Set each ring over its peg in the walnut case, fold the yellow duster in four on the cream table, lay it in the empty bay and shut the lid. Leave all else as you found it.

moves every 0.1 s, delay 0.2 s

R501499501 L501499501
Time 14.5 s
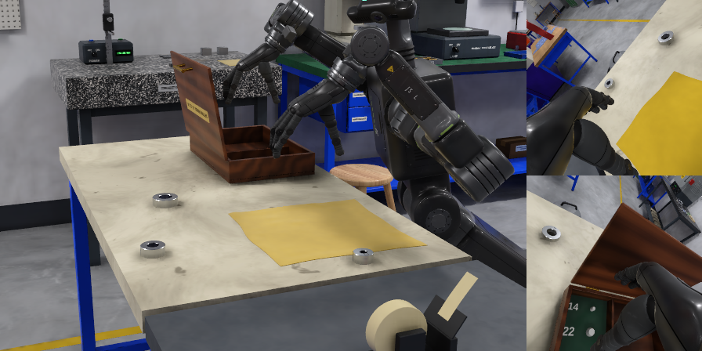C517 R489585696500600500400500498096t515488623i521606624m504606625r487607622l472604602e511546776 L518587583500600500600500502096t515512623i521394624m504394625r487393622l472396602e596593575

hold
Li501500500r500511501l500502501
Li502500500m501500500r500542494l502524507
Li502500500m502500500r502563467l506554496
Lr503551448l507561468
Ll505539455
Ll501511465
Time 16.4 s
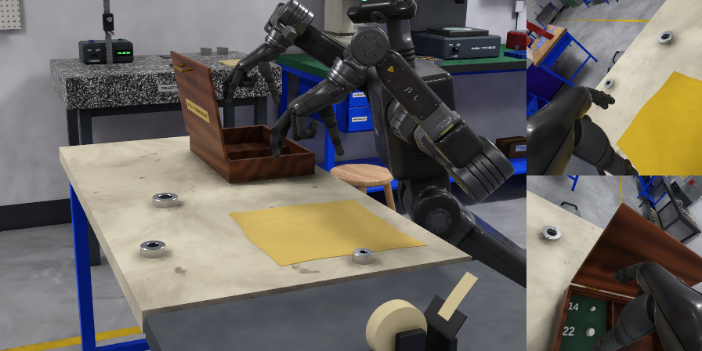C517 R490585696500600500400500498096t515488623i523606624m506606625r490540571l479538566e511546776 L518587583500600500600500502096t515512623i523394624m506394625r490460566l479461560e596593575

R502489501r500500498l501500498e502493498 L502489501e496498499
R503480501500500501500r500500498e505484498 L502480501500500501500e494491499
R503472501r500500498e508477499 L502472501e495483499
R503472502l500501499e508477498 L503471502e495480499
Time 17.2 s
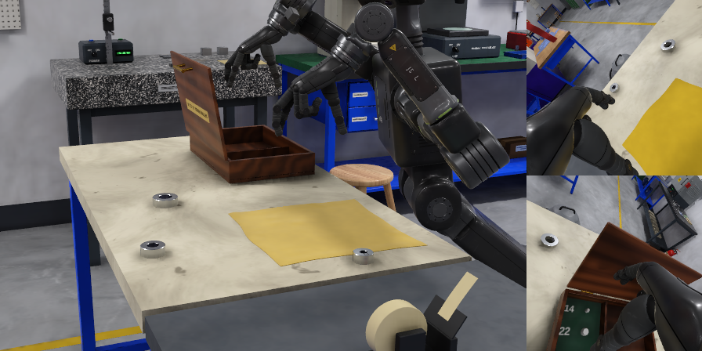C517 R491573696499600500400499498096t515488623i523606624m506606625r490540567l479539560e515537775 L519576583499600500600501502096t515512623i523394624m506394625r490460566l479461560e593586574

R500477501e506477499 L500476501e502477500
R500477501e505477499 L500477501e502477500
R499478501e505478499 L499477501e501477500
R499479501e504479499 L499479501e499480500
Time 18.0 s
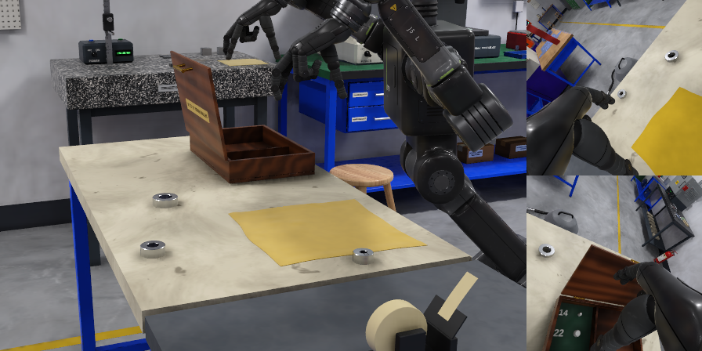C517 R490557696500600500400500498096t515488623i523606624m506606625r490540566l479539559e519521775 L519560583499600500600501502096t515512623i523394624m506394625r490460566l479461560e593569574

hold
R501498502
L501498502
R501499501499500500500
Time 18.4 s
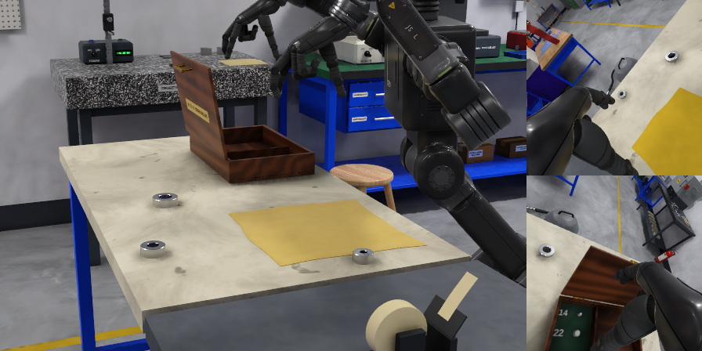C517 R489557696501600501400501498096t515488623i523606624m506606625r490540566l479539559e518520775 L518560583500600500600500502096t515512623i523394624m506394625r490460566l479461560e593568574

R502500500498501499500
R503501498496501497500e500500500
R506503496493502495500
R508504493489504493500e501499504
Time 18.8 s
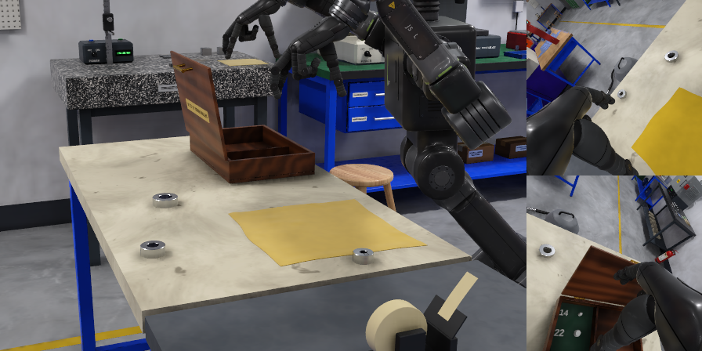C517 R490557696501600499400501498096t515488623i523606624m506606625r490540566l479539559e518520776 L518559583500600500600500502096t515512623i523394624m506394625r490460566l479461560e593568574

R512505491486506490500e501500505
R514505489483507487500e501500507
R518504487480509483500e500503508
R520502484478512480500e500503510
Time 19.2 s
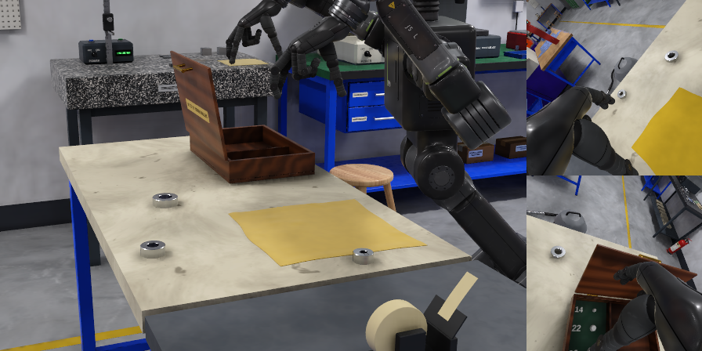C517 R493559692509599487400509502096t515488623i523606624m506606625r490540566l479539559e518520777 L518559583500600500600500502096t515512623i523394624m506394625r490460566l479461560e593568574

R522499482476514476500e501502511
R523495481474517472500e501503513
R524490481472520468500e501505515
R524484482471524463500e501506516
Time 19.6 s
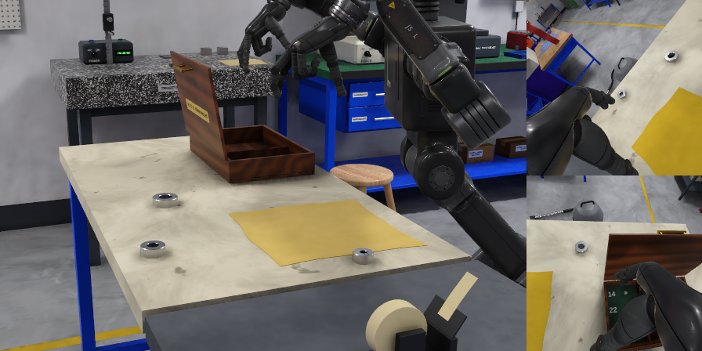C517 R501559685528586459407535510096t515488623i523606624m506606625r490540566l479539559e519521781 L518559583500600500600500502096t515512623i523394624m506394625r490460566l479461560e593568574

R521477483471526459500e502506518
R517470485472529454500e503505518
R511464487472531449500e503507519
R504458490472532443500e503508519
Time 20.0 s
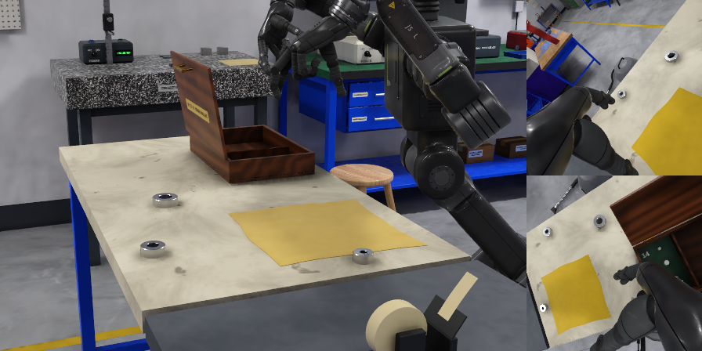C517 R510553676542547422437577513096t515488623i523606624m506606625r490540566l479539559e519523788 L518559583500600500600500502096t515512623i523394624m506394625r490460566l479461560e593568574

R494453495471533439500e503510520
R485450500471532437500e504509520
R477450506470531436500e505509521
R469454512470528438500e505508518
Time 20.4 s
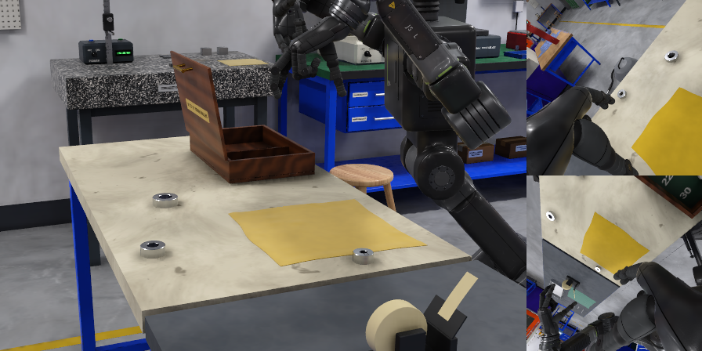C517 R511536671516491402506600492096t515488623i523606624m506606625r490540566l479539559e521525795 L518559583500600500600500502096t515512623i523394624m506394625r490460566l479461560e593568574

R464460517470526442500
R461466522471525448500
R459473527472524453500
R459480531473524457500
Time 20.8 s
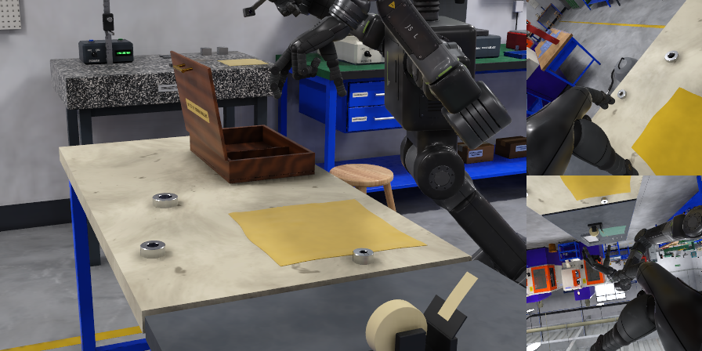C517 R499517674459465416563556446096t515488623i523606624m506606625r490540566l479539559e523528802 L518559583500600500600500502096t515512623i523394624m506394625r490460566l479461560e593568574

R459490536475525459500e502510510
R459500540477526460500e503508510
R460510544478527459500
R463520548479527458500
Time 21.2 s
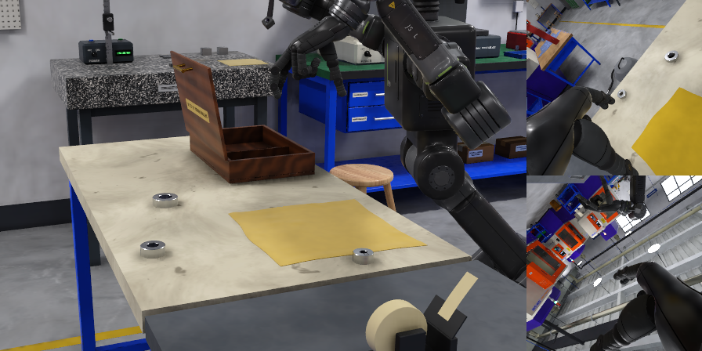C517 R481510686418479447556494417096t515488623i523606624m506606625r490540566l479539559e524531807 L518559583500600500600500502096t515512623i523394624m506394625r490460566l479461560e593568574

R467530551480528455500
R473538553481528453500
R483542551482527455500
R493542547483525458500e508497509
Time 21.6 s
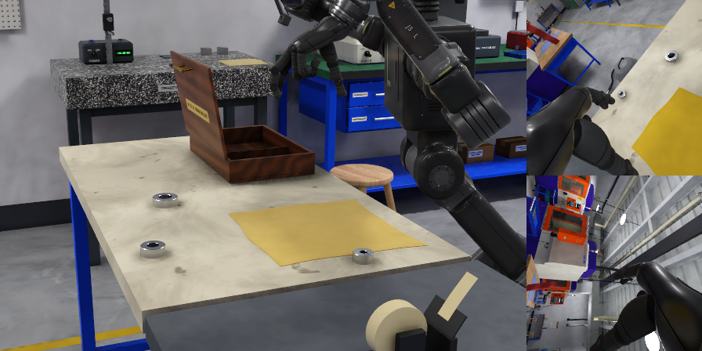C517 R466518704404521480508451413096t515488623i523606624m506606625r490540566l479539559e526533811 L518559583500600500600500502096t515512623i523394624m506394625r490460566l479461560e593568574

R501541543485524460500e508496508
R507538539487523463500e508493506
R512535535489521466500e507496506
R516531531490520469500e507496506
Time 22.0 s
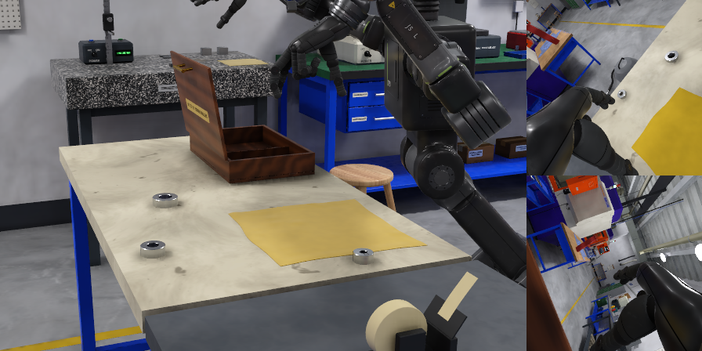C517 R462537723427568498450446432096t515488623i523606624m506606625r490540566l479539559e529533816 L518559583500600500600500502096t515512623i523394624m506394625r490460566l479461560e593568574

R519526527492518472500e506497505
R521522524493517474500e505497504
R521518521495515477500e505497504
R520516518496513480500
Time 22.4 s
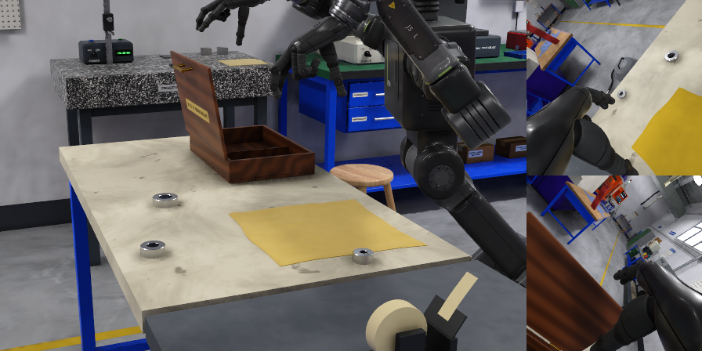C517 R469550735462592502416467457096t515488623i523606624m506606625r490540566l479539559e532532819 L518559583500600500600500502096t515512623i523394624m506394625r490460566l479461560e593569574

R518513515497511483500
R515509512498509486500
R512506509499507490500
R509504507499505493500
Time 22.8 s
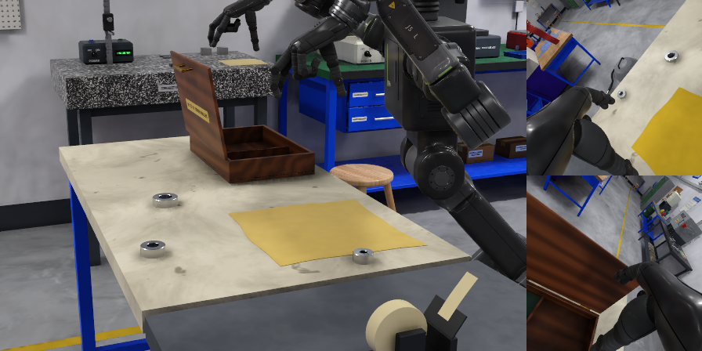C517 R478557742489599501404489474096t515488623i523606624m506606625r490540566l479539559e534532820 L518559583500600500600500502096t515512623i523394624m506394625r490460566l479461560e593569574

R506502504499503496500
hold
R500500502500500499500
hold
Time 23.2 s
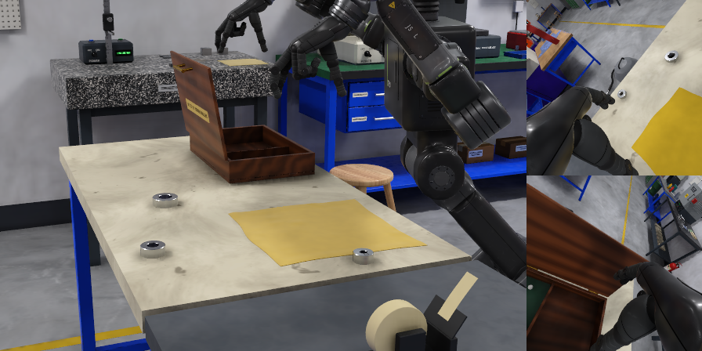C517 R482559744499600500402499482096t515488623i523606624m506606625r490540566l479539559e535532821 L518559583500600500600500502096t515512623i523394624m506394625r490460566l479461560e593568574

hold
R500499501
hold
hold
R500498502
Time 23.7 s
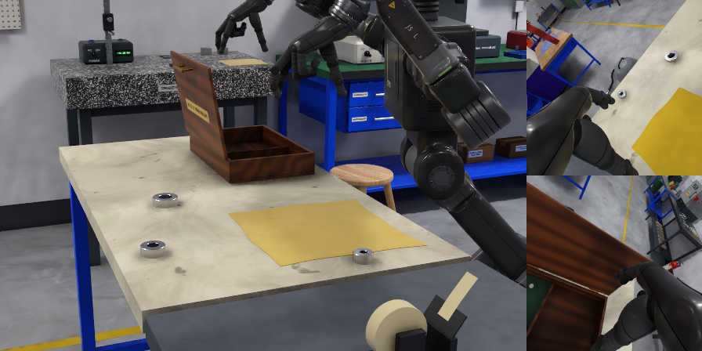C517 R482559745500600500402500482096t515488623i523606624m506606625r490540566l479539559e534532821 L518559583500600500600500502096t515512623i523394624m506394625r490460566l479461560e593569574

hold
hold
hold
R510501503500503500500t500503501i500494501m500497500
R518502505500506500500t500505501i500492501m500495500
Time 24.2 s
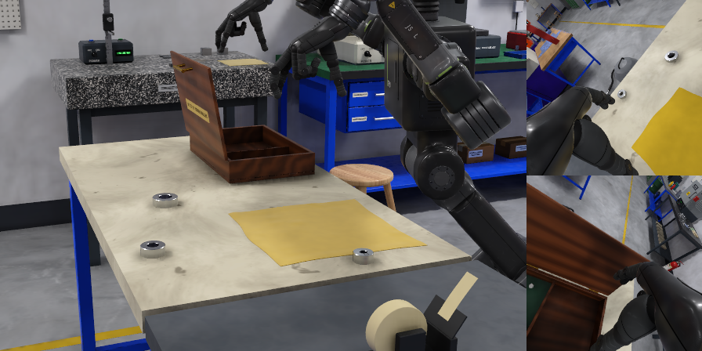C517 R482559745500600500402500482096t515488623i523606624m506606625r490540566l479539559e535532821 L518559583500600500600500502096t515512623i523394624m506394625r490460566l479461560e593569574

R517502505500506500500i501493501m500495500
Rt500505501m500495500
Rt500504500m500495500
Rt500508501i500497500m500497500r500500499
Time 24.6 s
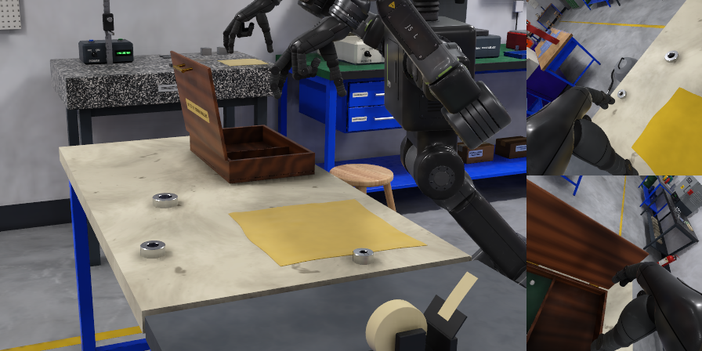C517 R487560746500600500401500488092t515493624i524598626m506601625r490540566l479539559e536531822 L518559583500600500600500502096t515512623i523394624m506394625r490460566l479461560e593569574

Rt500501500i499500500m500498500
Rt500506501i499497500m500496500
Rt500498500i500501500m500499500 B500501501
B498507509
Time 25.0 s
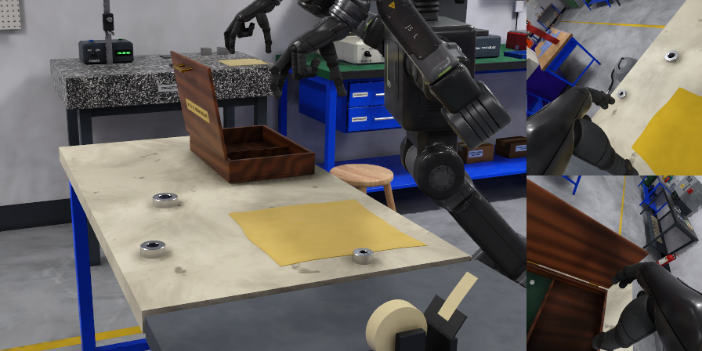C517 R487560746500600500401500488084t515498625i524596626m506597625r490540566l479539559e536531822 L518559583500600500600500502096t515512623i523394624m506394625r490460566l479461560e593569574

Rt500497499 B495517525
B491529542
B488540557
B485546566
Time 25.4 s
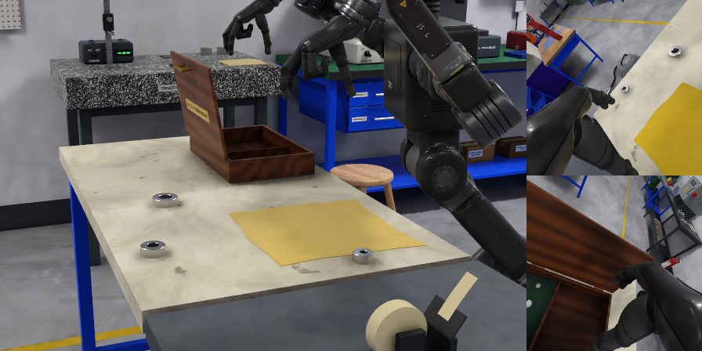C517 R486560738500600499401500483084t515497625i524596626m506596625r490540566l479539559e534531818 L525559577500600500600500507096t515512623i523394624m506394625r490460566l479461560e598568571

B484549571
B484547568
B486542560
B489533548
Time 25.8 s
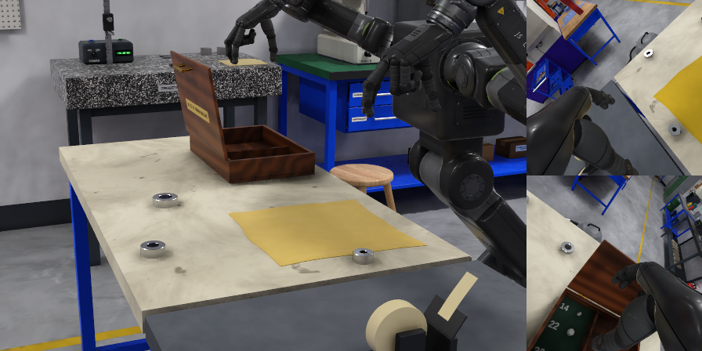C517 R491560696500600500406500465084t515497624i524596626m506596625r490540566l479539559e522531787 L560560545500600501597500525096t515512623i523394624m506394625r490460566l479461560e629569556

B493522532
B497510514
hold
hold
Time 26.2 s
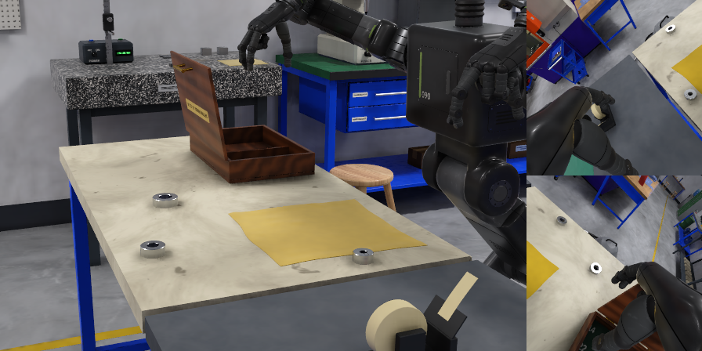C517 R500559671500600500411500454084t515497624i524596626m506596625r490540566l479539559e518531762 L586559530500600501593500537096t515512623i523394624m506394625r490460566l479461560e656568548

hold
hold
hold
hold
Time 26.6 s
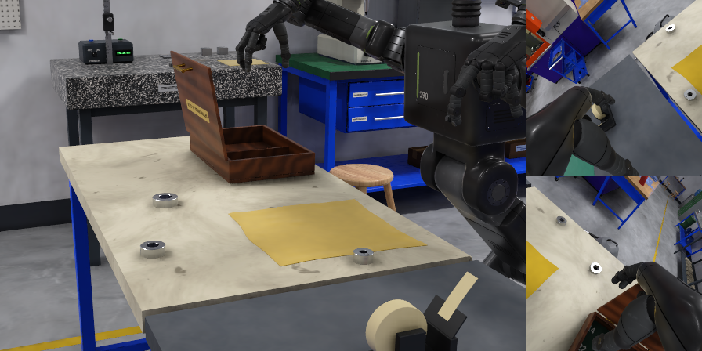C517 R498560673500600500411500454084t515497624i524596626m506596625r490540566l479539559e518531761 L584559531500600500593500537096t515512623i523394624m506394625r490460566l479461560e657568548

hold
hold
hold
hold
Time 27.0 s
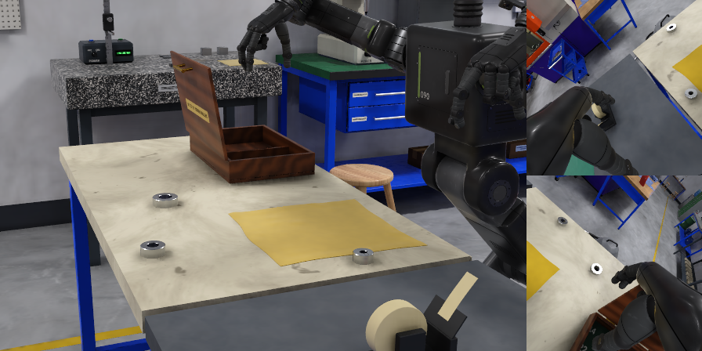C517 R499560672500600500411500454084t515497624i524596626m506596625r490540566l479539559e518531760 L585559530500600500593500537096t515512623i523394624m506394625r490460566l479461560e657569548

hold
R492508494500504500500 L494511506498503503500t500495501i500509501m500506500
R483518488500509499500 L488524512495506506500t500489501i500514501m500511500
R473529481500515499500 L482539517493509509500t500489501i501514500m500512500
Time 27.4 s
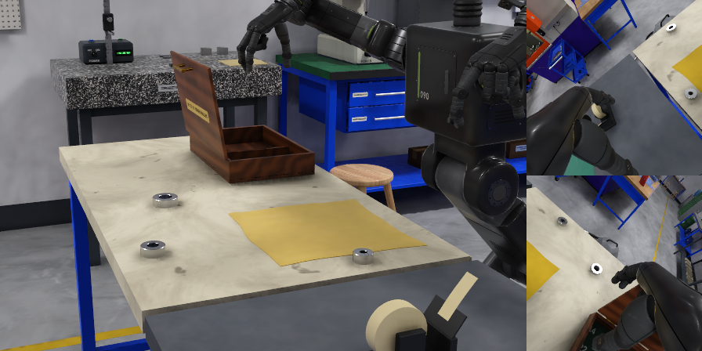C517 R499560672500600500411500454084t515497624i524596626m506596625r490540566l479539559e518531760 L585559530500600500593500537096t515512623i523395624m506394625r490460566l479461560e657569548

R468534477500517499500 L478546519492510511500t500488500i501505500m500512500
R465538475500519499500 L475550521491510510500t500495500i500505500m500505500
R465538476499519499500 L473548522490509508500t500494500i500503500m500505500
R465537478499519499500e489512464 L471546523488507505500t500495500i500504500m500502500r500500499l500500499
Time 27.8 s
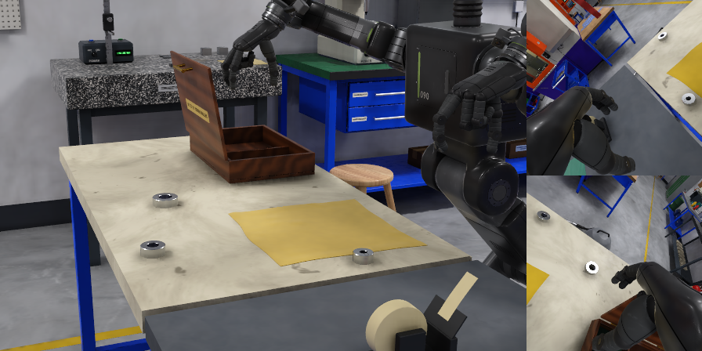C517 R489571664502600500404502472084t515497624i524596626m506596625r490540566l479539559e514533752 L577575536487599492596514525074t515498624i524409625m506409625r490460566l479461560e658584552

R465538480499518500500e491512465 L468545524488505502500t500488500i500506500m500506499r500500497l500500498
R464538482498518500500 L466544524488505499500t500498500i500501500m500501500r499500500l500499500
R463540484497518500500 L465542525488505497500t500502500i500498500r500500501l500500501
R462540486497518500500 L464541528490508494500i500497500l500500501
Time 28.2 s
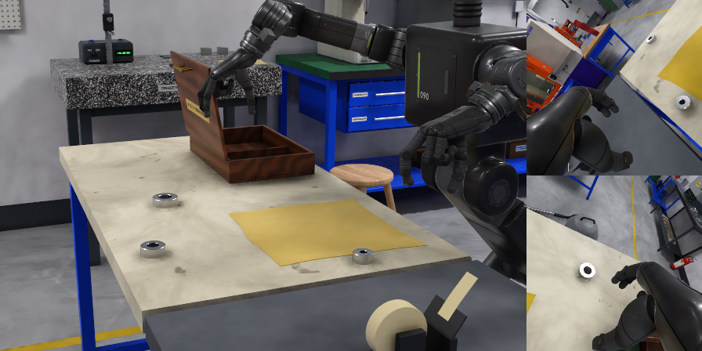C517 R476585655503600499400503495084t515497624i524596626m506596625r490540566l479539559e509538738 L566592543481596478597522514060t515489624i524416625m506414625r490460565l479461559e659598559

R462540488496517501500 L465538530492510491500
R461538490496516502500 L467535530494513489500
R460538490495516503500e499523471 L471533529496513488500e463495487
R460536490494514505500e501522469 L476530524498512490500
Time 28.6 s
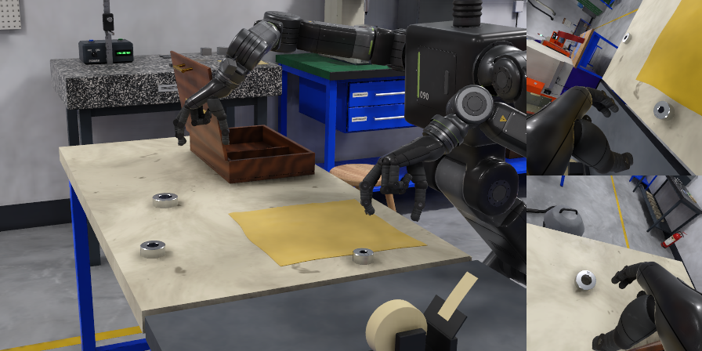C517 R461601649503600494402504518084t515497624i524596626m506596625r490540566l479539559e507547725 L552608553488594468599513501065t515493624i524413625m506412625r490460566l479461560e655594555

R461534490493513506500 L483526519498509492500
R469531492494510505500 L491516510
R478526495495507504500 L497506505
R489515498
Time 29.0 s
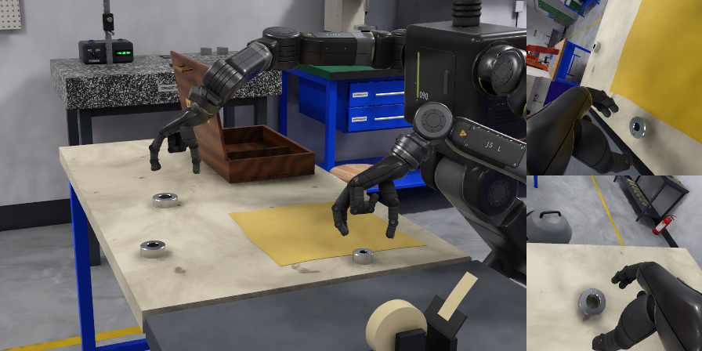C517 R446615644496599487407501536084t515497624i524596626m506596625r490540566l479539559e507556714 L544620561495594466599500486065t515493624i524413625m506412625r490460566l479461560e643595552

hold
hold
hold
hold
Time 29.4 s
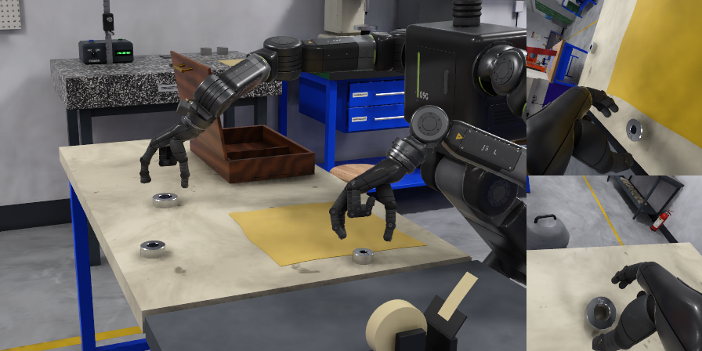C517 R442620643494599484408500539084t515497624i524596626m506596625r490540566l479539559e508561709 L544621562495594466599500486065t515493624i524413625m506412625r490460566l479461560e641597553

hold
hold
L501497502
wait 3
R500507500t500504500i500498500m500497500 L500507502t500497500i500503500m500503500
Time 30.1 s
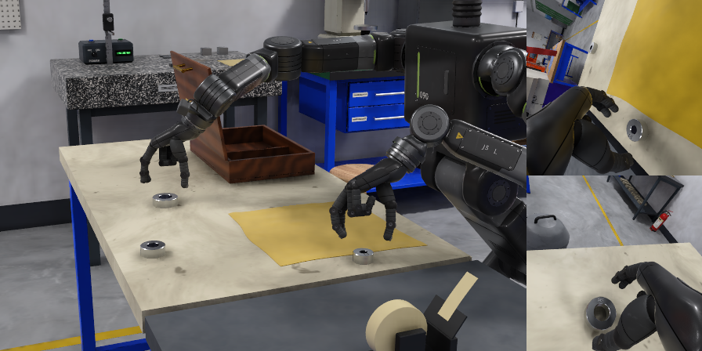C517 R442620643493599484408500539084t515497624i524596626m506596625r490540566l479539559e508561709 L544620562495594466599500486065t515493624i524413625m506412625r490460566l479461560e641596552

R500514499t500506500i500496500m500495500 L500514502t500495500i500505500m500505500
R501519498t500506500 L500519502t500495500i500505500
R501517499t500505500i500496500m500495500 L500517501t500495500i500505500m501505500
R501517500t500505500i500496500m500495500 L500517502t500496500i500505500m501505500
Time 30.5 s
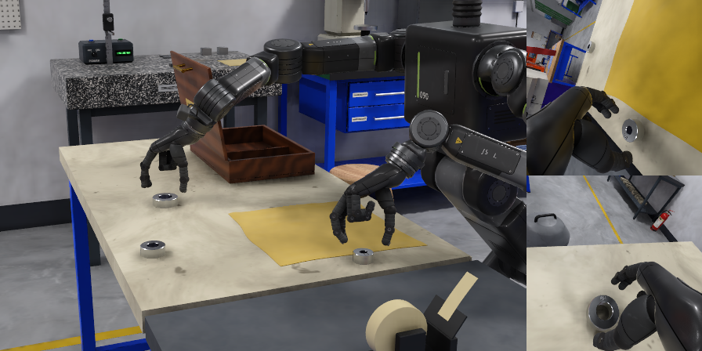C517 R442624643493599484408500539077t515501624i524593626m506593625r490540566l479539559e508563708 L543624562495594466599500486059t515490624i524417625m506416625r490460566l479461560e642597553

R501514502t500505500i500496500m500495500 L501515502t500496500i500505500m500505500
R501509502t500505500i500496500m500495500 L501510502t500496500i500505500m500505500
Rt500505500i500496500m500495500 Lt500496500i500505500m500505500
R500500501t500505500i500496500m500495500 Lt500496500i500505500m500505500
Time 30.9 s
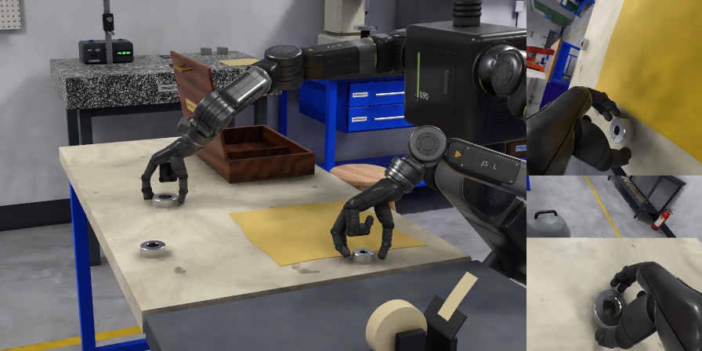C517 R442630642493599484408500539066t515507624i524589626m506587625r490540566l479539559e509567707 L543630562495594466599500486048t515485624i524423625m506422625r490460566l479461560e643600555

Rt500505500i500496500m500495500 Lt500496500m500505500
Rt500504500i500496500m500495500 Lt500496500i500505500m500505500
Rt500499500i500496500m500495500 Lt500496500i500505500m500505500
Ri500495500m500495500 Lt500496500i500505500m500505500
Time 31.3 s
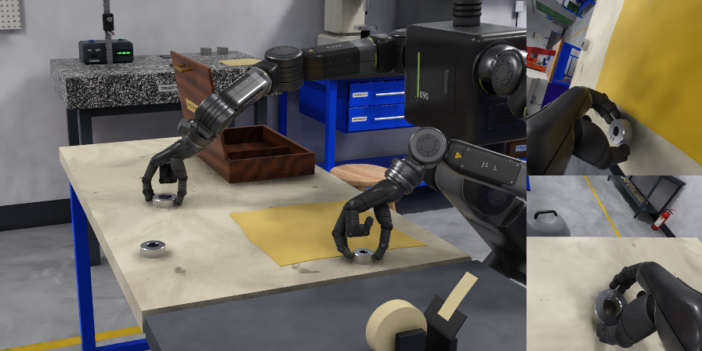C517 R442631642493599484408500539056t515512624i524584626m506582625r490540566l479539559e509567707 L543630562494594466599501486039t515481624i523425625m506428625r490460566l479461560e643600555

Ri500495500m501500500 Lt500501500i500505500m500501500
Ri500495500m500501500 Li501506500
Ri500498500
Rt500511499i500495499m500495499l500501499 Li500506500
R505493502500498500500t501523497i499490498m500490498r500500497l501501498 L500494504500501499500t500498499i500503499m500502499
R511481504500492499500t502530494i499486497m500485497l501500497e494484519 L498481509500503499500t500487498i499507498m500506498r500500498l500500499
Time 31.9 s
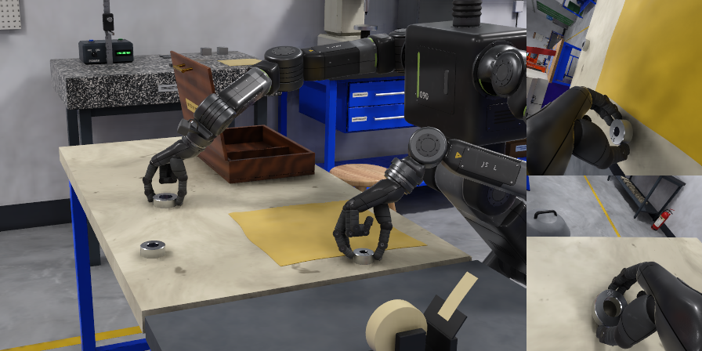C517 R442631642493599484408500539053t515510624i524578626m506580625r490540566l479539559e509567706 L543630562494594466599501486035t515481625i524430626m506431626r490460566l479461560e643600555

R521469507501487499500r500500497l501500497 L490470520500507499500t501476494i499511496m499511496r500500497l501500497
R533464510502483499500t502530494i498484497m499485496r500500497 L482466535499512500500i499509498
R543467513504481498500r500500497l500500498 L479475541499513500500t501490498i500506499m500505499r500500497l501499497
R548469514504480498500r500500497l500500498 L481484535500511500500t501495499i500504500m500504500r500500497l501500497
